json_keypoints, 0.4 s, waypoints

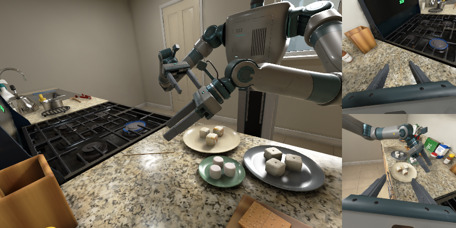R 526 -117 156, 32 77 -55, 93 -38 0, 90. L 772 -19 88, 52 -62 -58, -77 -64 0, 72. Camera 1071 296 308, -66 -66 -36, -67 73 -11
{"right": {"points": [488.2, -210.1, 222.3, 475.1, -96.4, 156.5, 577.0, -138.1, 156.3]}, "left": {"points": [709.9, 55.4, 158.4, 737.1, -48.7, 88.2, 807.5, 10.1, 88.2]}}

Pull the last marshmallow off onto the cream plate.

{"right": {"points": [488.0, -209.6, 222.4, 475.0, -95.9, 156.5, 576.9, -137.6, 156.5]}, "left": {"points": [682.1, 89.4, 205.2, 707.2, -18.8, 137.7, 783.8, 45.0, 137.7]}}
